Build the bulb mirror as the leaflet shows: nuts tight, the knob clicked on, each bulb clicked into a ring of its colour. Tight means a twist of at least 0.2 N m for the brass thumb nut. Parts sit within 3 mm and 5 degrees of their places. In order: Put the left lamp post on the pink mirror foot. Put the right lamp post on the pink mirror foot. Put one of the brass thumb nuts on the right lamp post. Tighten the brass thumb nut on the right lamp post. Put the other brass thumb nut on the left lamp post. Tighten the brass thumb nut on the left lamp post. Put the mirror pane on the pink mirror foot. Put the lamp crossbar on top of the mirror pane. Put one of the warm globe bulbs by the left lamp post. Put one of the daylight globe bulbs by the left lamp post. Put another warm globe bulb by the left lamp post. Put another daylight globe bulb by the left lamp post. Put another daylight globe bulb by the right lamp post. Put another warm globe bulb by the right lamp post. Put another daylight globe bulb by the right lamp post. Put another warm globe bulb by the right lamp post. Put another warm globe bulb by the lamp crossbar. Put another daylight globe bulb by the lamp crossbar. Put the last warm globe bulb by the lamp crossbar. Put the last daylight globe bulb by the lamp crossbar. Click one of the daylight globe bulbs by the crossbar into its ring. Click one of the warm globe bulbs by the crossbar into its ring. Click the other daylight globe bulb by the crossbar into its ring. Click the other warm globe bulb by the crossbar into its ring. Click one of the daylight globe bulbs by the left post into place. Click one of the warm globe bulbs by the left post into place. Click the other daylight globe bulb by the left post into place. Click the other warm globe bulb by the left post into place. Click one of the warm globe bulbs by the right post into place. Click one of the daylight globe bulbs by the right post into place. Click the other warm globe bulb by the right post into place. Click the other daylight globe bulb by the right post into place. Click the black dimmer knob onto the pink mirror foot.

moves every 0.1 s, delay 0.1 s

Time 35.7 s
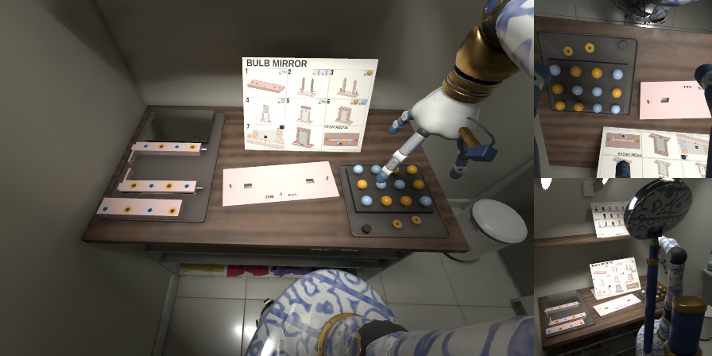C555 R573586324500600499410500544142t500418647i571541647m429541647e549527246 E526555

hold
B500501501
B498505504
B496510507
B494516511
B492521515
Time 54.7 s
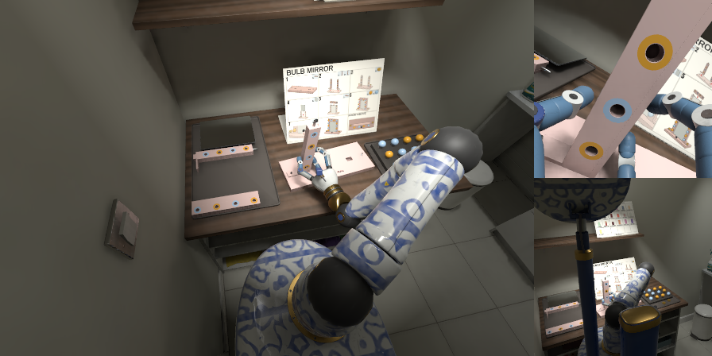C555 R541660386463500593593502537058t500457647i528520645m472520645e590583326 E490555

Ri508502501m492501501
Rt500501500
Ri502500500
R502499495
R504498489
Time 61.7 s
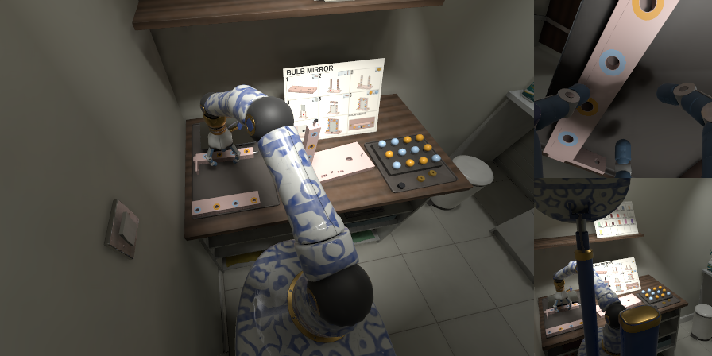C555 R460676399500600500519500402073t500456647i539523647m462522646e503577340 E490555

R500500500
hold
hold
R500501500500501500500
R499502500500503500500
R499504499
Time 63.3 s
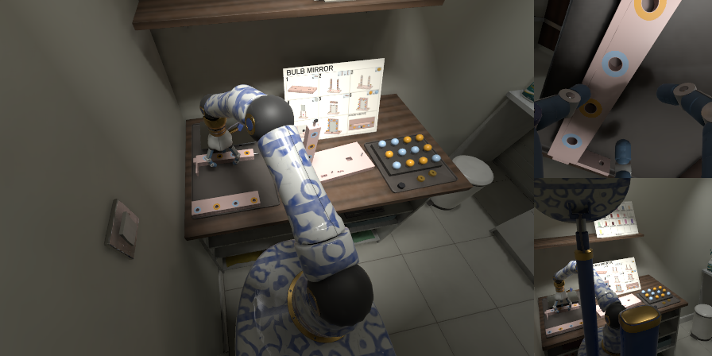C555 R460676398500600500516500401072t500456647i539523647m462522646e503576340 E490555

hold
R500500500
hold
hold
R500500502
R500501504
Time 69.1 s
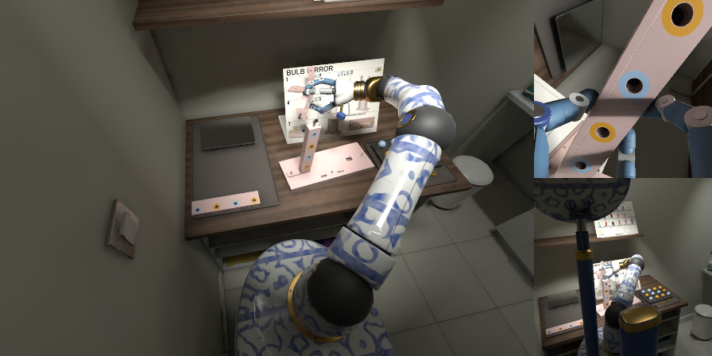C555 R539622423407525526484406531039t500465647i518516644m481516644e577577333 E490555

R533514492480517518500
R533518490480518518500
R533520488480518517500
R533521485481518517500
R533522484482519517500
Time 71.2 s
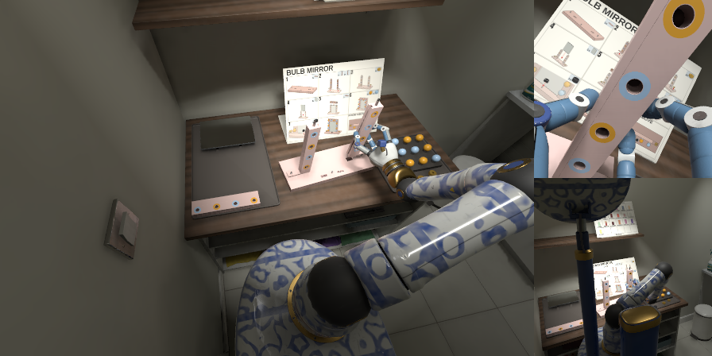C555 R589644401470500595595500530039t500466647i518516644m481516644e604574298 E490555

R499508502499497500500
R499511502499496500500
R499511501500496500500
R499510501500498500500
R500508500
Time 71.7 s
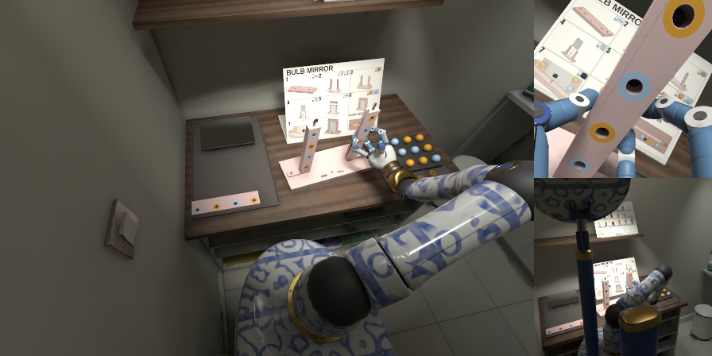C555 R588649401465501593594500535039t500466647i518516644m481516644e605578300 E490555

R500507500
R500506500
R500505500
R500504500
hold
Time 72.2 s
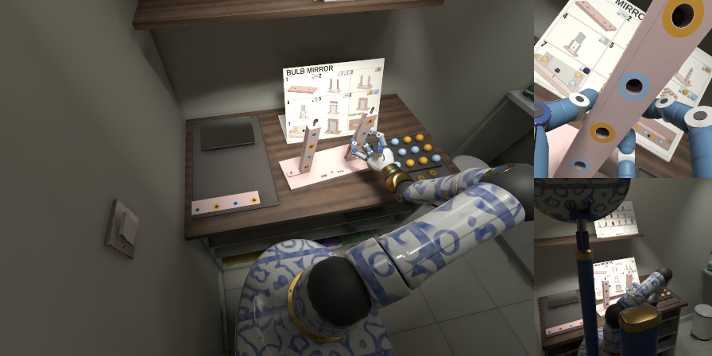C555 R588653401465501593594500535039t500466647i518516644m481516644e606581302 E490555

hold
Rt500514496i494493497m506493497
Rt500506499i498496499m502497499
Rt500499500i501500500m499500500
Rt500499500i501500500m499500500
Rt500498500i502501500m498501500
Rt500498500i502501500m498501500
Rt500496499i505502500m494502500
Rt500491500i515505502m485505502
Ri516505502m484505502
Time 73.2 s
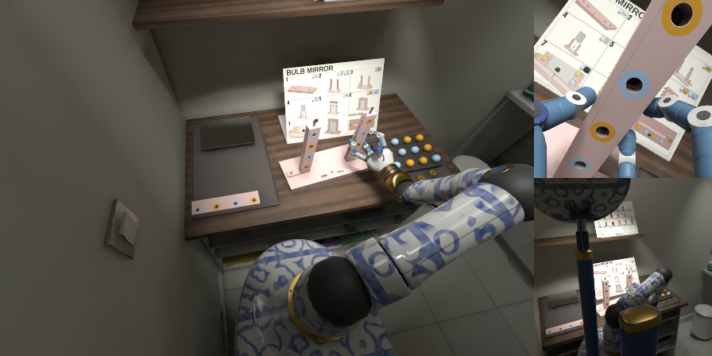C555 R588653401465501594594500535046t500461647i521518644m479518644e606582302 E490555

Rt500496500i514504502m487504502
Ri508502501m493502501
Rm496501501
R500500499
R502499494i501500500
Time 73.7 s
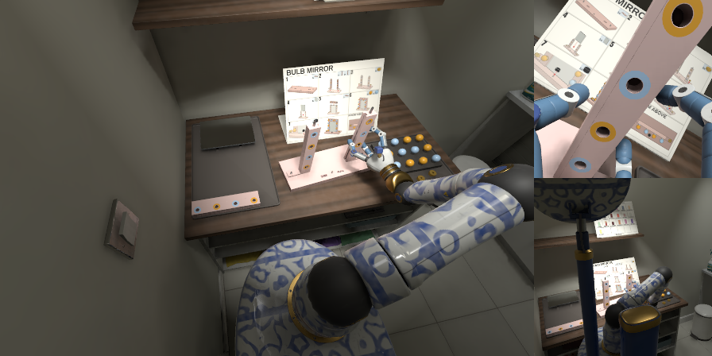C555 R588653401465501594594500535072t500455647i537523646m463522646e606582302 E490555

R504497488i501500500
R505494479500498499500
R503490472501495497500t500502500i499499500m501499500
R495483469502489495500t500507500i494496500m506496500
R484477470503482492500t500512500i490494500m510494500
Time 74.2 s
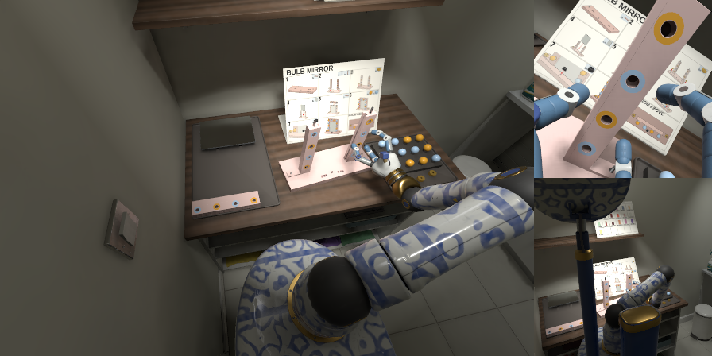C555 R590650393462501593593498538073t500455647i538522646m462523647e606578297 E490555

R475473472504476489500t500512500i490494500m510494500
R469470473505472488500t500512500i490494500m511494500
R468470472506470488500t500501500i498499500m502499500
R468470470507469489500t500506499i493496498m507495498
R468473469507469489500t500504500i497499500m503498500
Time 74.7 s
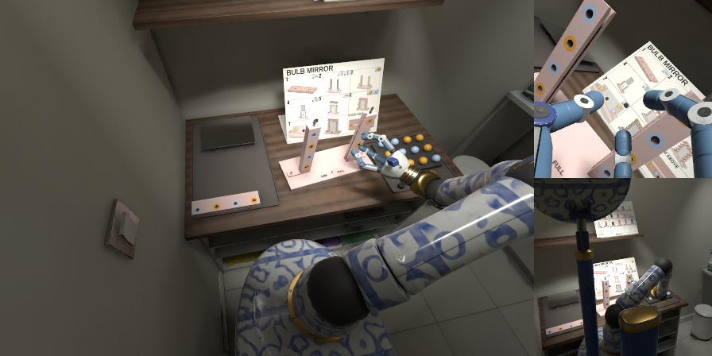C555 R576636377428506569567478571044t500470647i526515647m474515647e600565294 E490555

R468475467507468489500i496498500m504497500
R471480468507470490500t500501500i500500501m501500500
R475485469507472492500t500506498i492495497m509495497
R481490475506477494500t500501500i500499500m501500500
R487494483504483495500t500505499i494496498m506497498
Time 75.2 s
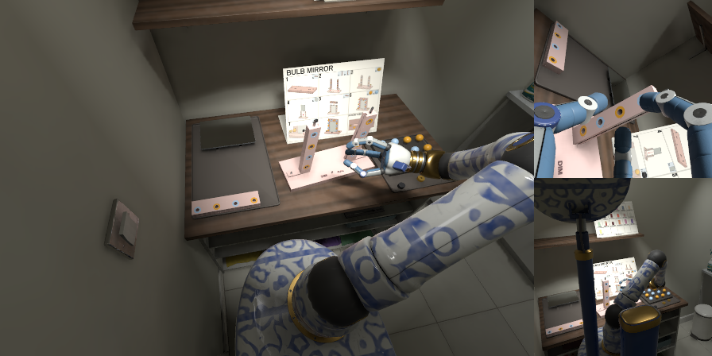C555 R561625359405515526518460590035t500475646i522513646m478512646e591555296 E490555

R493498491502491497500t500497501i502501502m497502502
R498499497501496499500
Rt500497501
R500500500
Ri501501500
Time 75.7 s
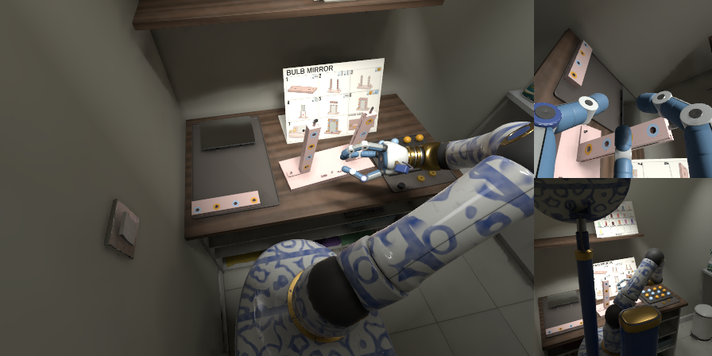C555 R557624354403519511502456590033t500475646i521512647m479512647e589554297 E490555

B501496500
B503487500
B505476501
B506466502
B508459502
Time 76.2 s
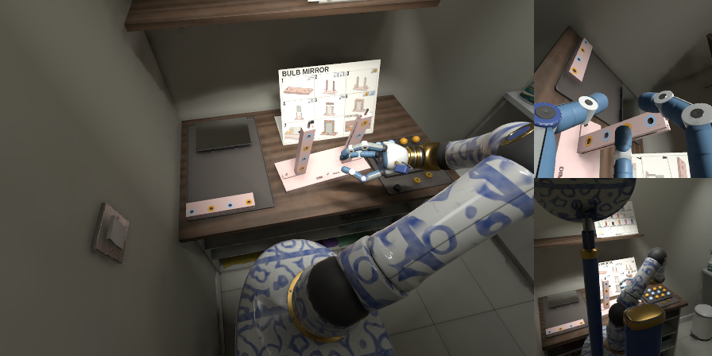C555 R557624354403519511502456590034t500475647i522513647m479513647e588554296 E490555

B510452501
B511447501
B511444502
B511444503
B510447502
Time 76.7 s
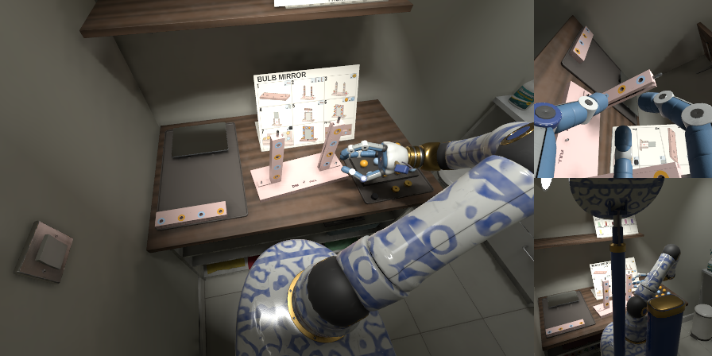C555 R557624354403519511502456590034t500475647i522513647m479513647e586554296 E490555

B509451502
B509457501
B507466501
B505475501
B503485501
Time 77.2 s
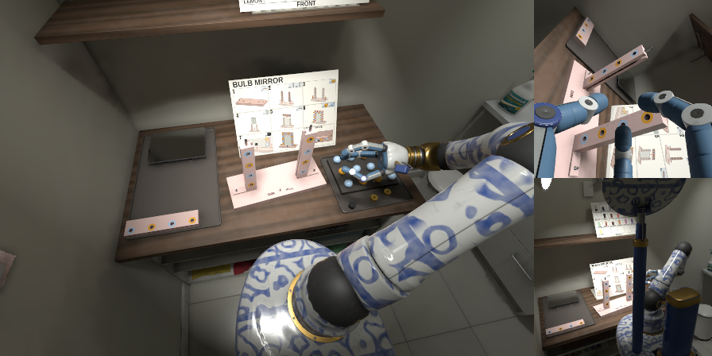C555 R557624353402519511502456590034t500475647i522513647m479513647e588554296 E490555

hold
hold
hold
hold
hold
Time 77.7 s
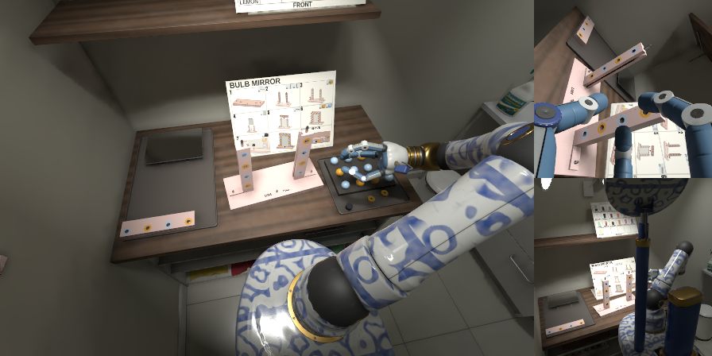C555 R557624354403519511502456590034t500475647i522513647m479513647e589554297 E490555

hold
R497502495501496499500
R494505490503492497500
R494512484507486495500
R496519480510480493500
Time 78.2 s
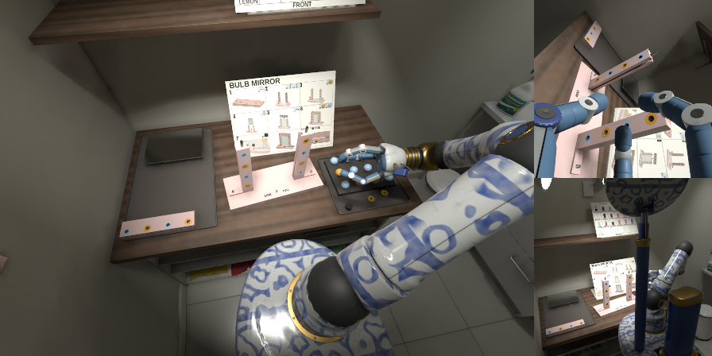C555 R556626350402522504493453588034t500475647i522513647m479513647e589554297 E490555

R504526480512477491500
R512532482514475490500
R519535486515475490500
R524534492516476491500
R528533498518476491500
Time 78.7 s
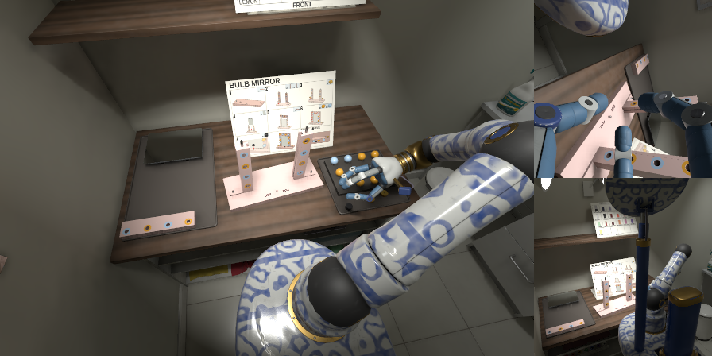C555 R561642340413539472452438562034t500475647i522513647m479513647e592560303 E490555

R530531503519476490500
R531528507519477490500
R532525510519478489500
R534523513519478489500
R534520515520479488500
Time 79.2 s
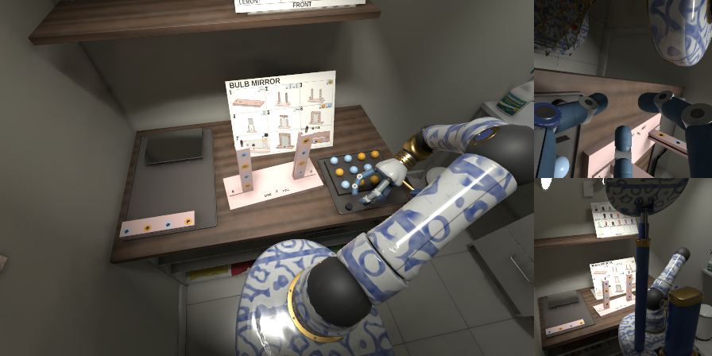C555 R578658342437565458425435513034t500475647i522513647m479513647e594567309 E490555

R535518517521480488500
R536516518521480487500
R537514519521481487500
R538512521522481486500
R537510520521483486500
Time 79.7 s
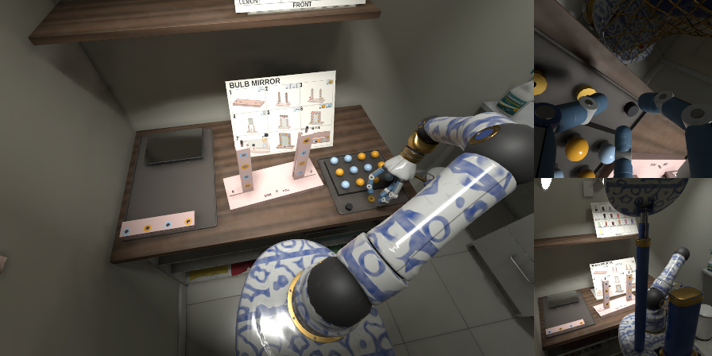C555 R598668352467589469418457463034t500475647i522513647m479513647e593566309 E490555

R534508518520486487500
R527506514516490490500
R518503510511493493500
R509501505
hold
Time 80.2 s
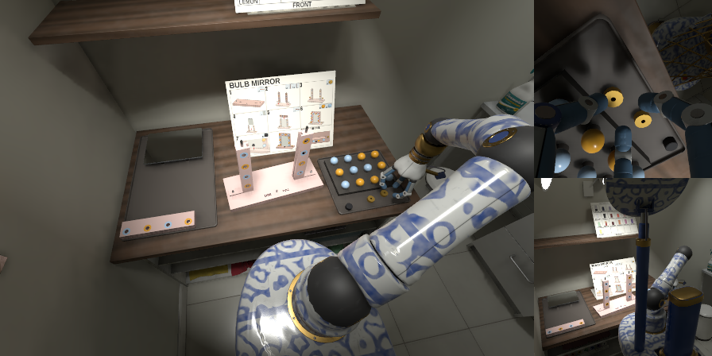C555 R613672360488599490423484438034t500475647i522513647m479513647e594563305 E490555

hold
hold
R498507501501500500500
R496515502
R495519503
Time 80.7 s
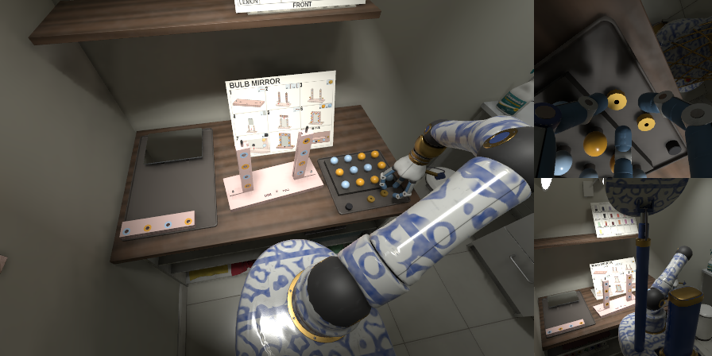C555 R613674360488599491423485438034t500475647i522513647m479513647e594564305 E490555

R495519502
R497516501
R499511500t500503500i497498500m502499500
R500505502t500504499i495497498m505497498
R500501503t500502500i498499500m502499500
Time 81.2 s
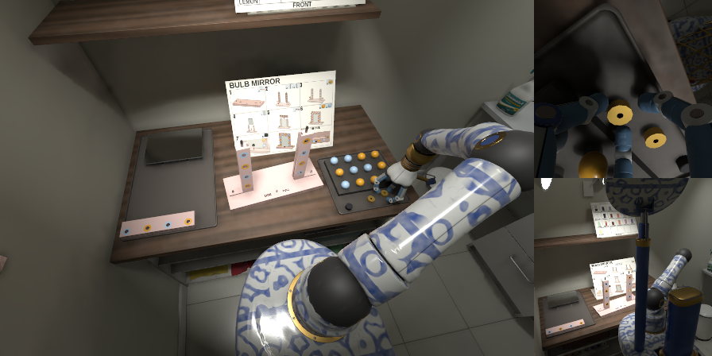C555 R611682361488599491423485438032t500476647i521512647m479512647e596568307 E490555

Rt500505499i494497498m506496498
Rt500502501i499500501m501499501
Rt500504501i497498501m503498501
Rt500499501i498498501m499501501
Rt500499500i496497500
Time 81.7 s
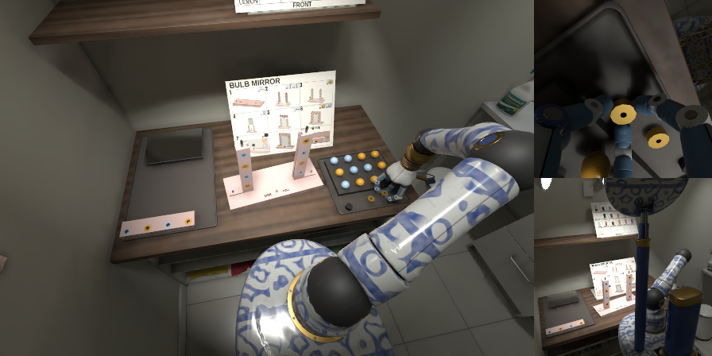C555 R611682362488599491423485438023t500480647i517510647m483510647e596569308 E490555

Rt500505498i496498498m505497498
Rt500511496i490495495m512493495
Rt500510496i492496495
Rt500509496i490494494m512492494
Rt500510495i488493493m514491492
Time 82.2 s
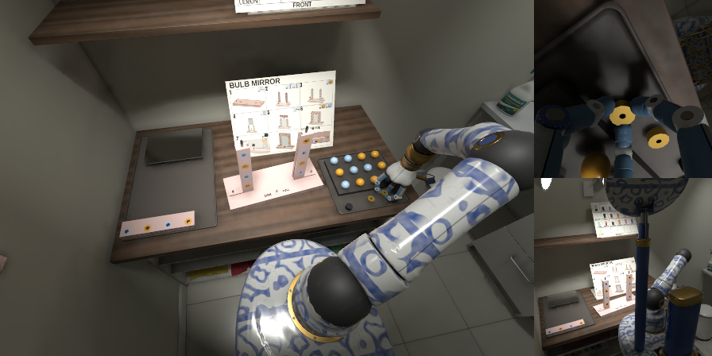C555 R611682362488599491423485438020t500482646i515508646m484510647e596569308 E490555

R500499500t500511495i487493493m516490491
R500496500t500512495
R499491500i486494493
R494482500m516490491
R487475500500501499500t500512494i485493492m517489490
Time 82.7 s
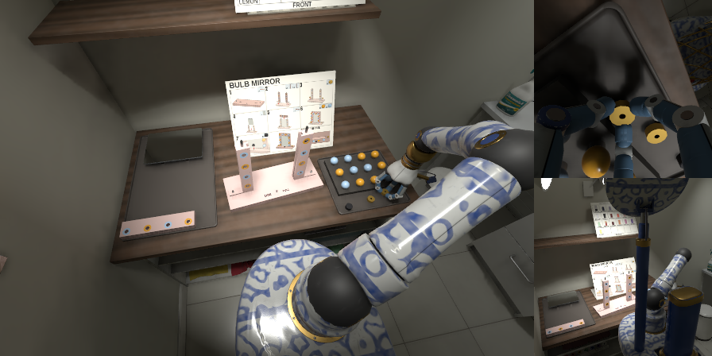C555 R611679362489599491423486438019t500483646i514508645m484510647e595568307 E490555

R474471501500504499500t500513494
R462471503500505499500m518489490
R451477508500506500500t500514493i484492491m519488489
R444484513500506501500t500515492i482491490m521487487
R442492519500504501500
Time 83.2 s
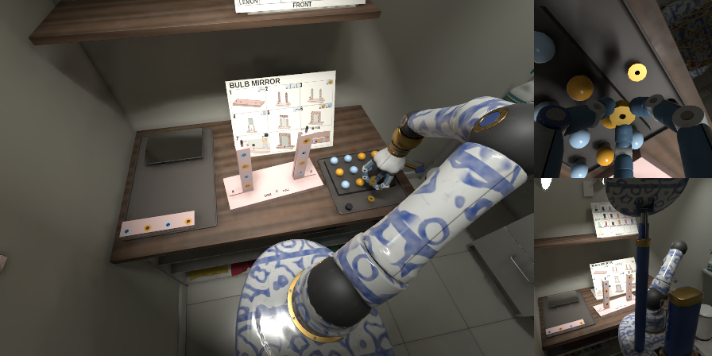C555 R592666364490599493418488444019t500483646i514508645m484510647e585555306 E490555

R442497523500503501500i482492490
R442502526500503502500
R443505526500504502500
R447507524500504501500
R452508522500504500500
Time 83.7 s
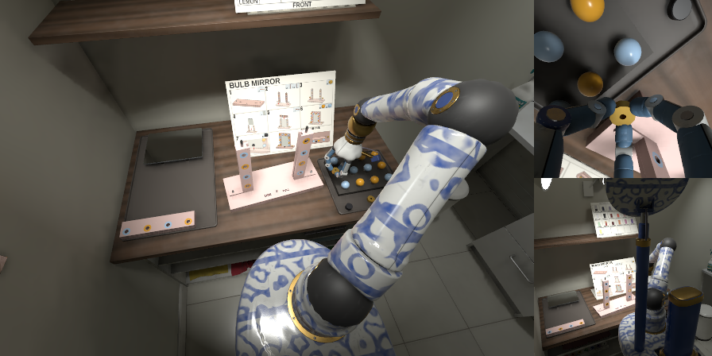C555 R562666377488599493415486450018t500483646i514508645m484510647e573553316 E490555

R464506517501503500500
R476504511500503500500
R489502505
hold
R501500500501500501500
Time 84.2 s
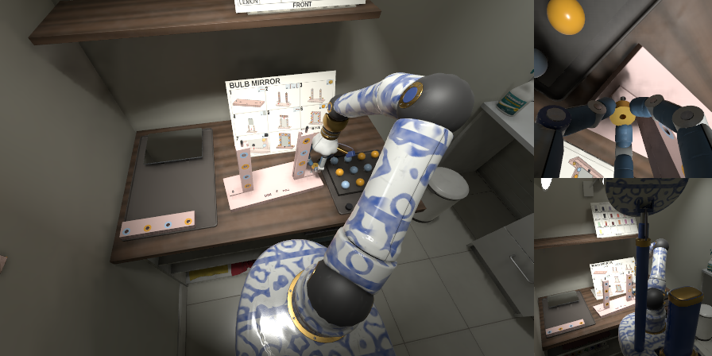C555 R548669383488599493412486454018t500483646i514508645m484510647e566556324 E490555

hold
Ri481493490
hold
R498503500500499500500
R496507500
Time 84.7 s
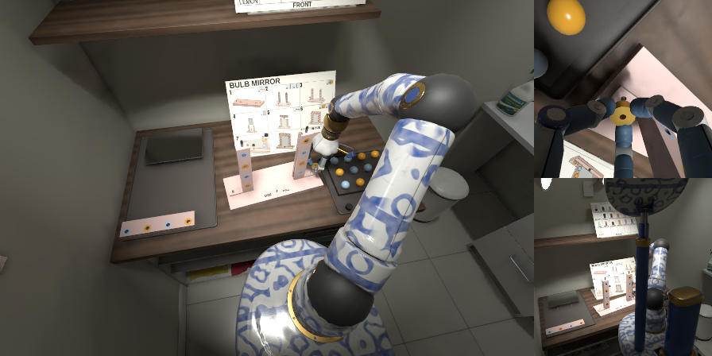C555 R548669384487599494412486454018t500483646i514508645m484510647e566556324 E490555

R494510500500498500500
R494511500500496500500
R496509500500493499500
R499507501500492499500
R500505500500492500500
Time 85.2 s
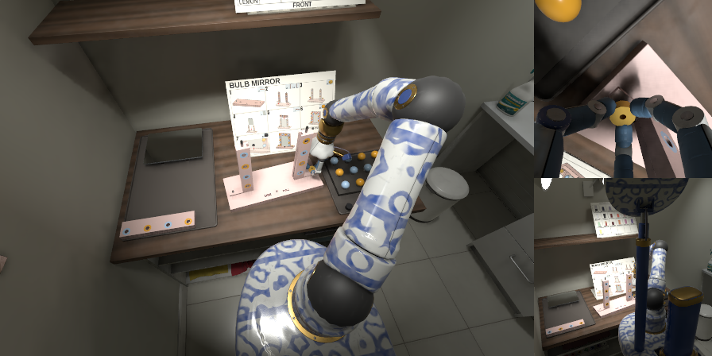C555 R545674384489599493416487447018t500483646i514508645m484510647e566558327 E490555

R500504500500494500500
R500503500500505500500
R500502499500517500500
R500501499500525500500
R500501499500529500500
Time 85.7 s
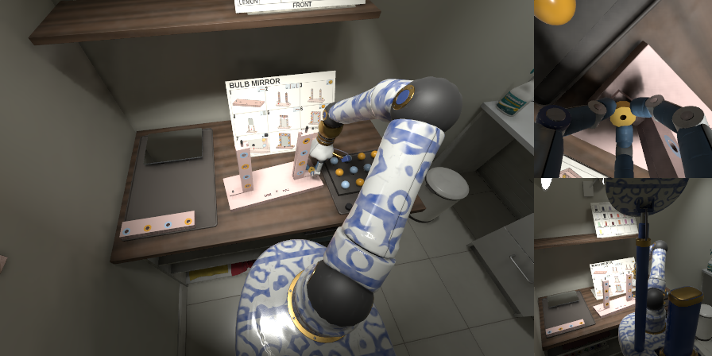C555 R545675384488599494412487455018t500484646i514508645m484511646e566559328 E490555

R499502499500530501500
R499502499500529501500
R500501499500525500500
R500501499500520500500
R500501500500512500500
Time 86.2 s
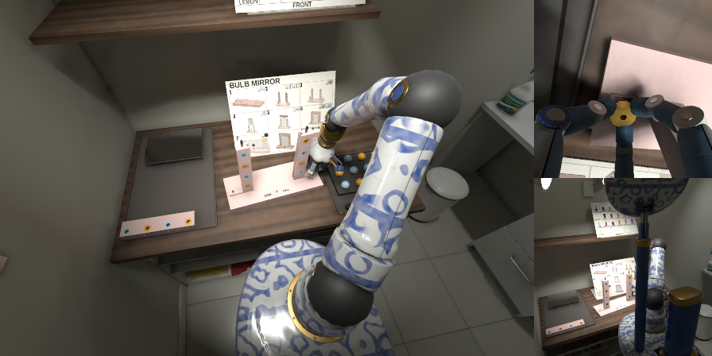C555 R545675383486599501401486502018t500484645i514508645m485511646e562555326 E490555

Ri481494490m521486486
R500502500
hold
Rt500510495i485495493m516489490
Rt500503498i495498498m506496497
Rt500499500i501500500m500500501
Rt500499500m499500500
Rt500498500i501501500m499501500
